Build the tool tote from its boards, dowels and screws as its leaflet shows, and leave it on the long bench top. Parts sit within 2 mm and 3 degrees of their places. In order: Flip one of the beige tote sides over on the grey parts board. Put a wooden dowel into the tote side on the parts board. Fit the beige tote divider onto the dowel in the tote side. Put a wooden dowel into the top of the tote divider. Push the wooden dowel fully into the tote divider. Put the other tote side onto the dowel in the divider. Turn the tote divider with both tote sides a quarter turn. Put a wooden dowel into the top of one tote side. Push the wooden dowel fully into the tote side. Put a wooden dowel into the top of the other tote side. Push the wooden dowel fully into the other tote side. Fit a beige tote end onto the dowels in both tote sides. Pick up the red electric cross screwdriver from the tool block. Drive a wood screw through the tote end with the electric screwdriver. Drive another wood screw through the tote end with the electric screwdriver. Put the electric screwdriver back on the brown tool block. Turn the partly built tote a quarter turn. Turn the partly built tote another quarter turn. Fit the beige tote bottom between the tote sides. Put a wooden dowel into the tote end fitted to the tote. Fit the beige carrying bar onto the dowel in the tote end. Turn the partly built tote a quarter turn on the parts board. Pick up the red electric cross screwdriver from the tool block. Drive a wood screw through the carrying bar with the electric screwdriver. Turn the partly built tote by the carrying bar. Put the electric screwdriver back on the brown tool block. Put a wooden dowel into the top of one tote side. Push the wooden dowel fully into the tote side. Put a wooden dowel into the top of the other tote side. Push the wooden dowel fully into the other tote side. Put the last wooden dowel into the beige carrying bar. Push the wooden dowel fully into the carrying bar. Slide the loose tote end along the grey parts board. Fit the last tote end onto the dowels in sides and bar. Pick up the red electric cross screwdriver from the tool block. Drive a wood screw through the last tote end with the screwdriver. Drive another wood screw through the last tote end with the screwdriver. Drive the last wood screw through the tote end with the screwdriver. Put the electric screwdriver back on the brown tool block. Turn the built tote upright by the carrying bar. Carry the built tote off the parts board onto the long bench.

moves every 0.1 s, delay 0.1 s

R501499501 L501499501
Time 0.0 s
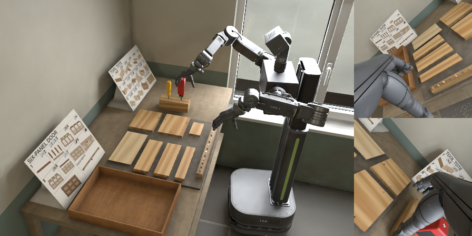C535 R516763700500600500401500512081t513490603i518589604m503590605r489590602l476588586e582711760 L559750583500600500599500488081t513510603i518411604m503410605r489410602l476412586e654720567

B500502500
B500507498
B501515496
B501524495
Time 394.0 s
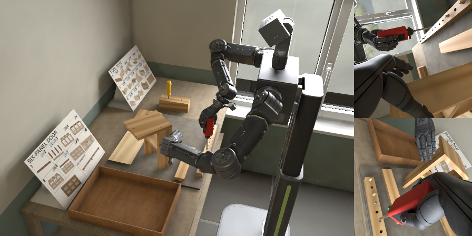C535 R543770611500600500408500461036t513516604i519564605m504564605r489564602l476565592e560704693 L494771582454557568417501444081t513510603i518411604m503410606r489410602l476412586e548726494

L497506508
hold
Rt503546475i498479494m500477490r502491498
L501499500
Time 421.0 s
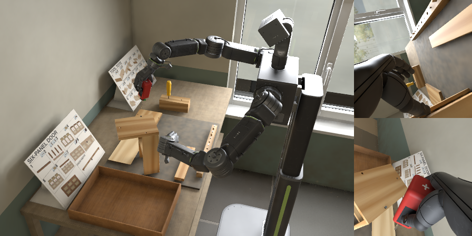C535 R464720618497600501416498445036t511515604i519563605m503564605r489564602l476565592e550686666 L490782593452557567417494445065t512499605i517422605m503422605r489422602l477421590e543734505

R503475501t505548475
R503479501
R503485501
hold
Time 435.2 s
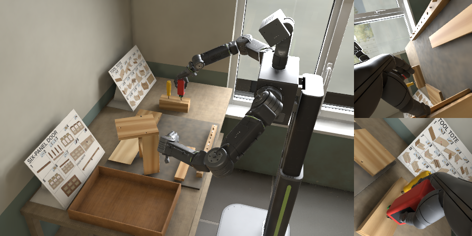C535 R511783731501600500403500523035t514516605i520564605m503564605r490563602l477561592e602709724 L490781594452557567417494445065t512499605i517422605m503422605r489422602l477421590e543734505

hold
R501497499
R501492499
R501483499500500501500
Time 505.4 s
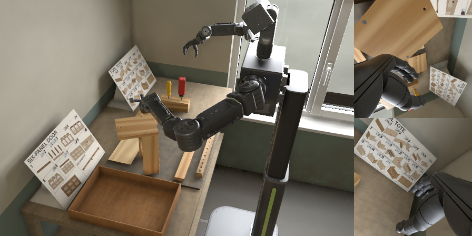C535 R525749773496600500408496539062t512502605i517576605m504577605r490577602l477578590e608687722 L461729607475500597500400500034t513484604i520438606m506437605r492466555l482467550e512698501

hold
hold
L501498500498502502500
L503491502491508512500
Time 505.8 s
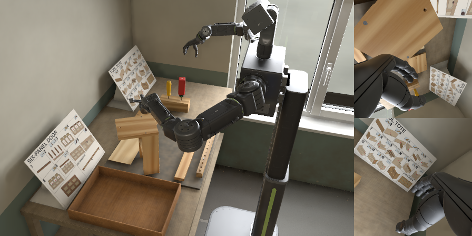C535 R525748773496600500408496539062t512502605i517576605m504577605r490577602l477578590e608687722 L461729607475500597500400500034t513484604i520438606m506437605r492466555l482467550e512698501

L504478503478519530500
L502462502462530550500
L494446495447535564500
L485433487440531569500
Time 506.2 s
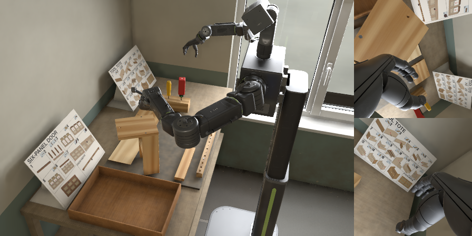C535 R525748772496600500408496539062t512502605i517576605m504577605r490577602l477578590e608687722 L462723608491516598530406518034t513484604i520438606m506437605r492466555l482467550e510694503

L481426481443522564500
L483434480456512550500
L490455485473505531500
hold
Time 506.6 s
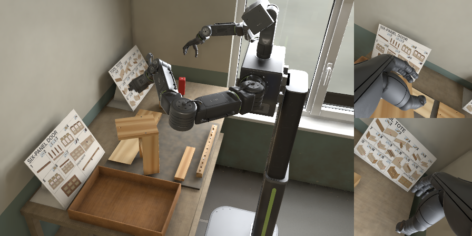C535 R525749773496600500408496539062t512502605i517576605m504577605r490577602l477578590e608687722 L456702602486568572588476540034t513484604i520438606m506437605r492466555l482467550e506678508

L499494496
hold
hold
hold
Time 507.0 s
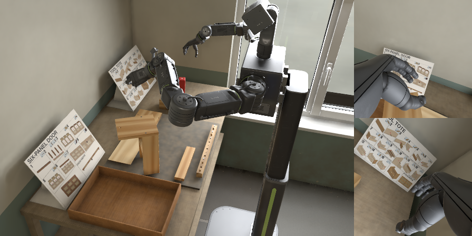C535 R525748773496600500408496539062t512502605i517576605m504577605r490577602l477578590e608687722 L455697600478573565591492541034t513484604i520438606m506437605r492466555l482467550e506675509

L502501499500500501500
L503507503498502501500
L505518511495506502500e494513509
L508534523492512503500e490521517
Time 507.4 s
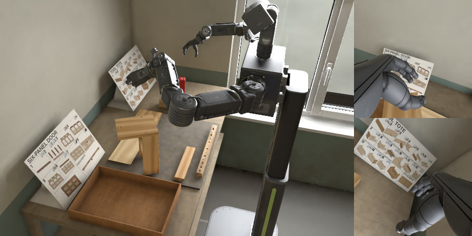C535 R525748773496600500408496539062t512502605i517576605m504577605r490577602l477578590e608687722 L455698601477573564591493541034t513484604i520438606m506437605r492466555l482467550e506676509

Re498499500 L514550534489518505500e488533523
L523565544487524506500e488542530
L535576552486529507500e491555533
L550584558487533508500e497567537
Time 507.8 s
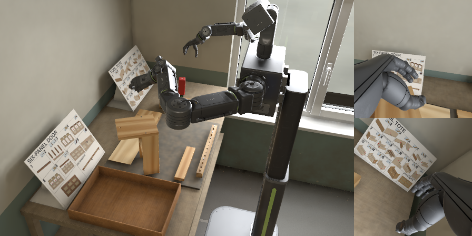C535 R525748773496600500408496539062t512502605i517576605m504577605r490577602l477578590e608687722 L459713611485580559597501523034t513484604i520438606m506437605r492466555l482467550e502685516

L565587562489536510500e506578540
L580585563492537511500e517585541
L593577562495537512500e530588540
L602565559499535513500e544587538
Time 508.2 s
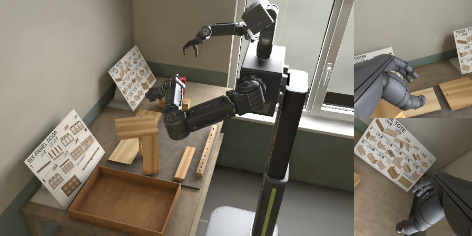C535 R525748773496600500408496539062t512502605i517576605m504577605r490577602l477578590e608687722 L479743632498587549598512482034t513484604i520438606m506437605r492466555l482467550e503710529

L606550554503532513500e556582535
L605535547506527513500e564574532
L598521540508522513500e569564528
L587509533508517512500e569552524
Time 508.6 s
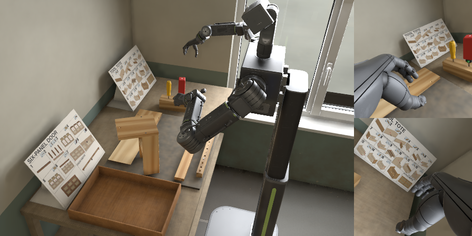C535 R525748773496600500408496539062t512502605i517576605m504577605r490577602l477578590e608686722 L514762651504587549581526447034t513484604i520438606m506437605r492466555l482467550e520738541

L572500526508512511500e566539520
L557494520507508509500e557528517
L542493514506505507500e546519513
L528494509504503505500e532512509
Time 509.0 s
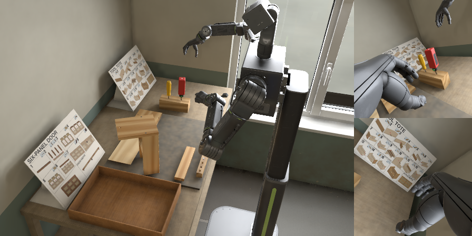C535 R525748773496600500408496539062t512502605i517576605m504577605r490577602l477578590e608686722 L541764662501583556566541437034t513484604i520438606m506437605r492466555l482467550e543753549

L515496504e518506505
Le508502503
L502499499
hold
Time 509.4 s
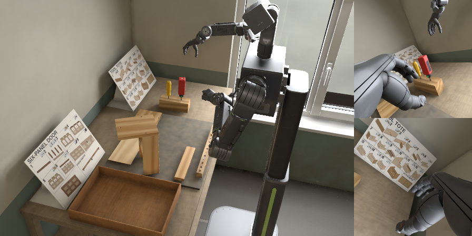C535 R525748773496600500408496539062t512502605i517576605m504577605r490577602l477578590e607687722 L548762664499581559563546437034t513484604i520438606m506437605r492466555l482467550e551757551

hold
L500500498
L493505493498499504500
L474518479492496514500e500501486
L449534455482491530500e502501470
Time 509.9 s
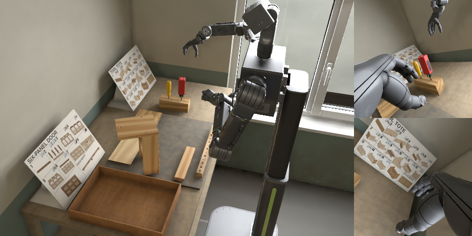C535 R525748773496600500408496539062t512502605i517576605m504577605r490577602l477578590e608687722 L547763664498581558562547437034t513484604i520438606m506437605r492466555l482467550e551757550

L424547426471488546500e505500453
L410550398459487559500e506496439
L406543375448488566500e507490431
L414527366440490568500e508484429
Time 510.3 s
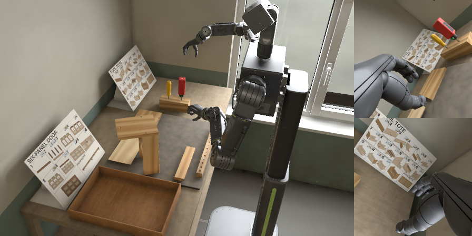C535 R525748773496600500408496539062t512502605i517576605m504577605r490577602l477578590e608687722 L519779637446580525543552426034t513484604i520438606m506437605r492466555l482467550e552756536

L431508371438492565500e508479434
L450493390443494557500e507478444
L469486418454496544500e506481458
L483487449469497528500e504487474
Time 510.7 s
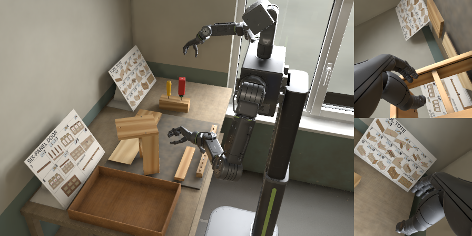C535 R525748772496600500408496539062t512502605i517576605m504577605r490577602l477578590e607687722 L496781598406530483523521405034t513484604i520438606m506437605r492466555l482467550e554750512

L493492475484498514500
L498497491
hold
hold
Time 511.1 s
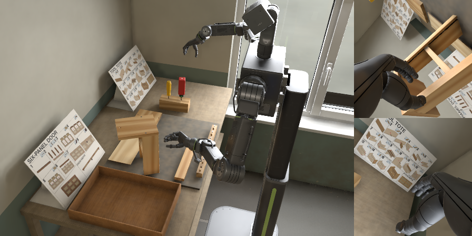C535 R525748773496600500408496539062t512502605i517576605m504577605r490577602l477578590e607687722 L491777585403500477523500403034t513484604i520438606m506437605r492466555l482467550e555746505

L501500499500500500500
L500500498
L496500498
L491500497
L485500495
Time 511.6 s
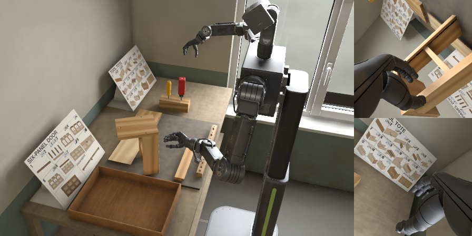C535 R525748773496600500408496539062t512502605i517576605m504577605r490577602l477578590e607687723 L490777585403500477523500403034t513484604i520438606m506437605r492466555l482467550e555746505

L482500494
L482500494
L486500495
hold
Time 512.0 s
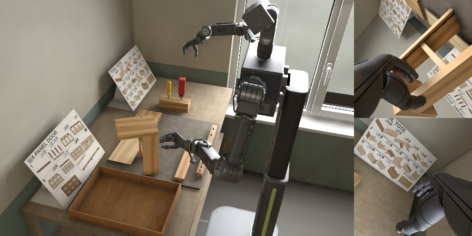C535 R525748773496600500408496539062t512502605i517576605m504577605r490577602l477578590e607687722 L485777584403500477523500403034t513484604i520438606m506437605r492466555l482467550e552746505

hold
hold
L500499499
L498499498
L494499497
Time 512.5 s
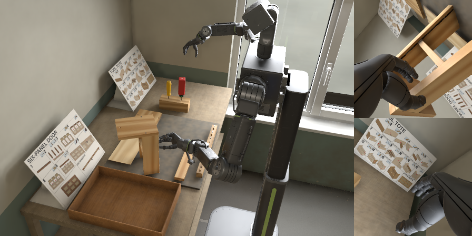C535 R525748773496600500408496539062t512502605i517576605m504577605r490577602l477578590e607687722 L483777584403500477523500403034t513484604i520438606m506437605r492466555l482467550e552745505

L489499496
L484499495
L480499494
L480498494
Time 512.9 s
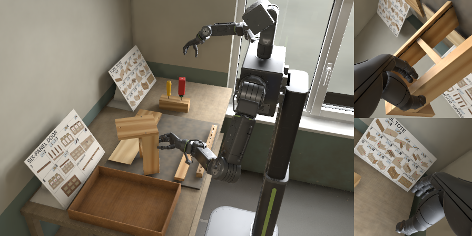C535 R525748773496600500408496539062t512502605i517576605m504577605r490577602l477578590e607687723 L479777583403500477523500403034t513484604i520438606m506437605r492466555l482467550e550745505

L483498494
L489499495
L494499497
hold
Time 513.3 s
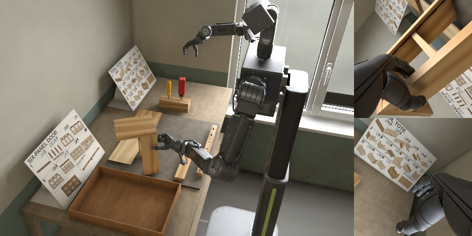C535 R525748773496600500408496539062t512502605i517576605m504577605r490577602l477578590e607687722 L473776581403500477523500403034t513484604i520438606m506437605r492466555l482467550e548744506

hold
hold
Lt500495500i500506500m500505500
hold
Li500506500m500505500
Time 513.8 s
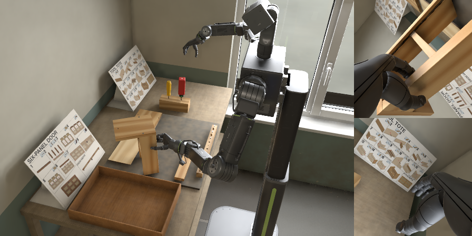C535 R525748773496600500408496539062t512502605i517576605m504577605r490577602l477578590e607687722 L472776581403500477523500403032t513483604i520439606m506438605r492466555l482467550e547744506

Lt500496500i500507500m500505500
Lt500496500i500506500m500505500
Lt500496500i500507499m500505500
Lt500496500i500507499m500505500
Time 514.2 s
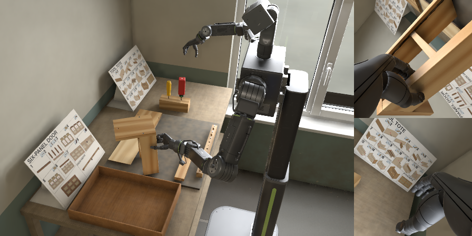C535 R525748773496600500408496539062t512502605i517576605m504577605r490577602l477578590e607687722 L472776581403500477523500403018t513477605i520448606m506445605r492466555l482467550e547744506

Lt500496500i500501500m500505500
L500500498t499500500m500505500
Lt500497499i499503499m500501500
Lt502477491i497514495m499509495r500500499l500500499
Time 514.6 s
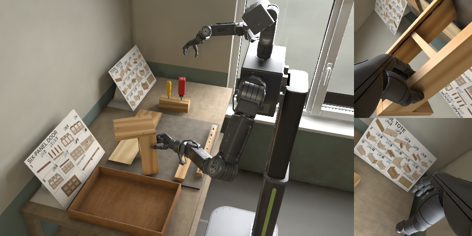C535 R525748773496600500408496539062t512502605i517576605m504577605r490577602l477578590e607687722 L472776581403500477523500403014t513476605i521449606m506450606r492466555l482467550e547744506

Lt506459477i495523489m498518488r500500497l500500498
Lt509451464i494528484m498524483l501500498
Lr500500498l501500498
Li494528484r500500498l501499498
Lr500500498
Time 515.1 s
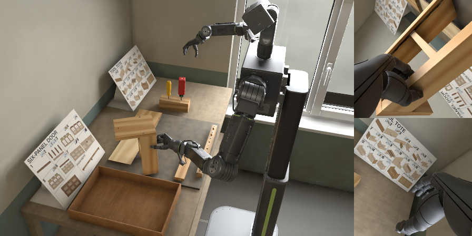C535 R525748773496600500408496539062t512502605i517576605m504577605r490577602l477578590e607687722 L472776581403500477523500403009t513473604i520451605m505451604r492466552l483467548e547744506

Lr500500498l500500498
hold
Li494528483r500500498l500500498
hold
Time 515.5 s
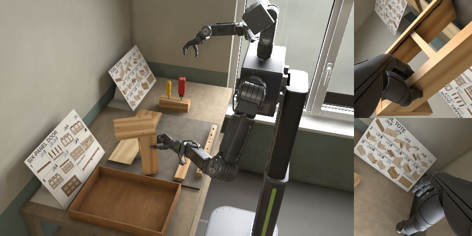C535 R525748773496600500408496539062t512502605i517576605m504577605r490577602l477578590e607687722 L472777581403500477523500403009t513473604i520451606m505451604r492466550l482467546e547744506

hold
Lt508453464r499499498l500499499
hold
hold
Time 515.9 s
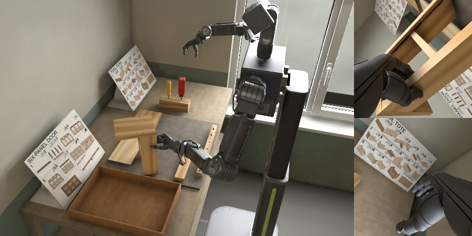C535 R525748773496600500408496539062t512502605i517576605m504577605r490577602l477578590e607687722 L472776581403500477523500403009t513473604i520451605m505451604r492466548l482466544e547744506

hold
hold
hold
hold
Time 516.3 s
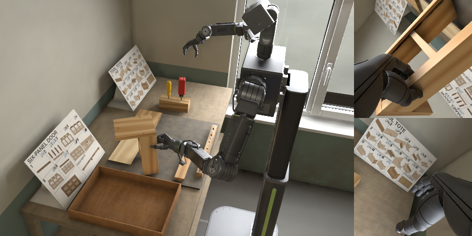C535 R525748773496600500408496539062t512502605i517576605m504577605r490577602l477578590e607687722 L472776581403500477523500403009t513473604i520451605m505451604r491465547l482466543e547744506

hold
hold
hold
hold
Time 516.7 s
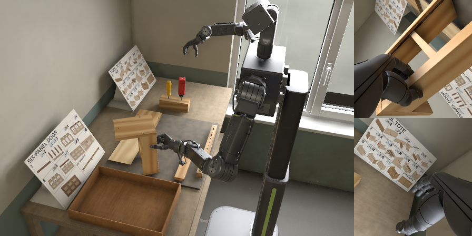C535 R525748773496600500408496539062t512502605i517576605m504577605r490577602l477578590e607687722 L472776581403500477523500403009t513473604i520451605m505451604r491465547l482466543e547744506

L501497502498500500500
L501494506495500500500
L500490513490500500500
L500486519486500499500
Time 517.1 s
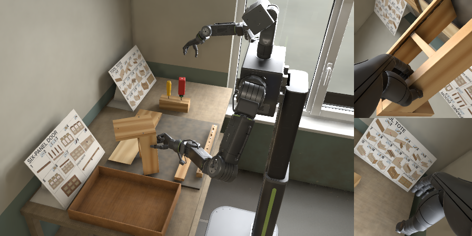C535 R525748773496600500408496539062t512502605i517576605m504577605r490577602l477578590e607687722 L472776582403500477523498403009t513473604i520451606m505451604r491465547l482466543e547744506

L499483525482500498500
L498481528480501498500
L496482530478501497500
L495484531478501496500e475500526
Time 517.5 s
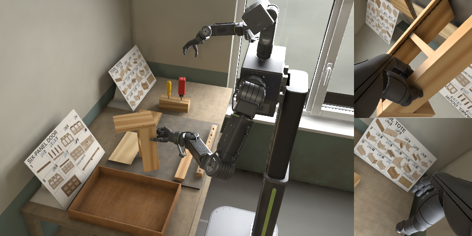C535 R525748773496600500408496539062t512502605i517576605m504577605r490577602l477578590e608687722 L472771590403497477523479405009t514473604i520451606m505451604r491465547l482466543e544745510

L494487532478500496500
L493489532478500496500
L493492532478500495500
L493495533478500495500
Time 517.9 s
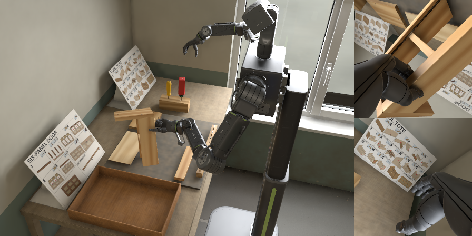C535 R525748773496600500408496539062t512502605i517576605m504577605r490577602l477578590e608687722 L469767601402496479521454414009t514473604i520451606m505451604r491465547l482466543e536746520

L493499533479500495500
L493502533479500495500t506454465i493529483m498523486r500499499l500499499
L493506533478500495500
L492509532478500495500
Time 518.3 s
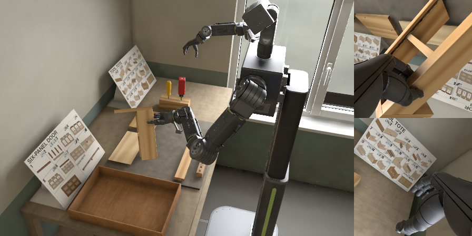C535 R526748773496600500408496539062t512502605i517576605m504577605r490577602l477578590e608686722 L467765614402496480518433428009t514473604i520451606m505452604r491465547l482465543e530745535

L492513531478500495500
L492516529478500494500t507452464i494527484m498520487
L493521527478500494500
L492524525478499494500
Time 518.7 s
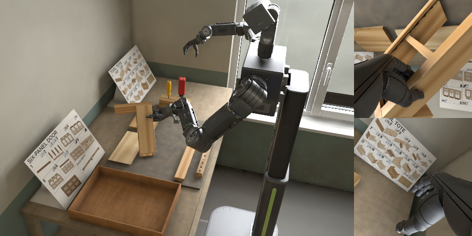C535 R526748773496600500408496539062t512502605i517576605m504577605r490577602l477578590e607686723 L465768626402496481514416447009t513476604i520454605m505455604r491464547l482465543e526743552

L492528523478499494500t509449463m498519486e499483553
L493522523480500495500t509451464m498522484e498477555
L497512520483500496500t513453465m497527481e499475549
L500503516486500498500e500477540
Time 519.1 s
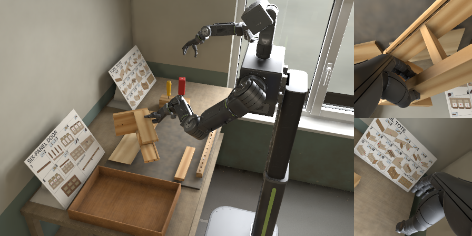C535 R524749773496600500408496539062t512502605i517576605m504577605r490577602l477578590e608687722 L462777635402498481507404472008t507473603i520454605m506450605r491464547l482465543e525738569

L501494511491500499500e498482526
L500489505e495486513
L499487500t512453465i494528483m498526482e493490504
L499489498e493492501
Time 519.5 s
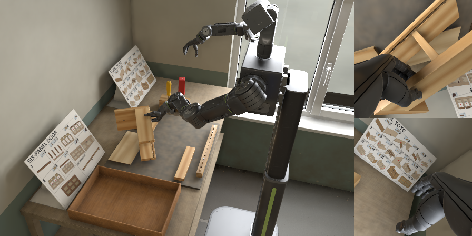C535 R526749773496600500408496539062t512502605i517576605m504577605r490577602l477578590e608687722 L462777641402498482505401485009t511474604i520452605m505452604r491464547l482465543e525732579

L500492497500500500500e496495501
Le499497502
hold
hold
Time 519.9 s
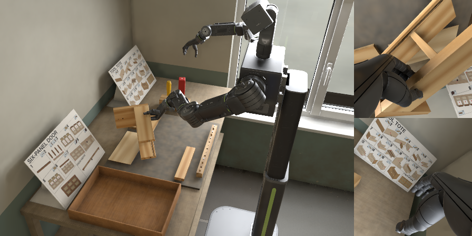C535 R525748773496600500408496539062t512502605i517576605m504577605r490577602l477578590e608686722 L461775640402498482505401484009t513474604i520452605m505452604r491464547l482465543e523730579

hold
hold
hold
hold
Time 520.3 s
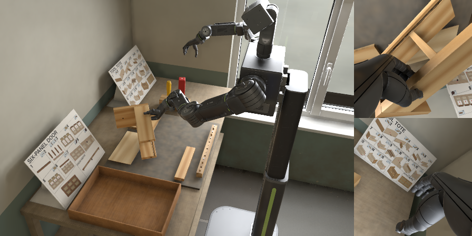C535 R525748773496600500408496539062t512502605i517576605m504577605r490577602l477578590e608686722 L461775640402498482504401485009t513474604i520452605m505452604r491464547l482465543e523730579

hold
L502497498
hold
Li494529482
